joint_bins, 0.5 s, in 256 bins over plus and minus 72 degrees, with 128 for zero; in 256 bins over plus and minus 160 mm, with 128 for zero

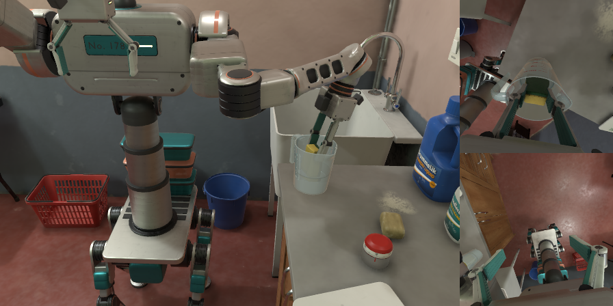R joints 126 4 -87 81 -97 123 -141, 417 40 395, 0 0 -100, 0 -100 0, 144. L joints 87 5 87 122 32 140 -72, 256 571 123, 9 -26 -96, 94 34 0, 44. Torso joints 361. Camera 1204 361 661, -86 -3 -50, -4 100 0

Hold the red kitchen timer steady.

128 128 128 128 128 128 128 255 128 128 128 128 128 128 128 118 128
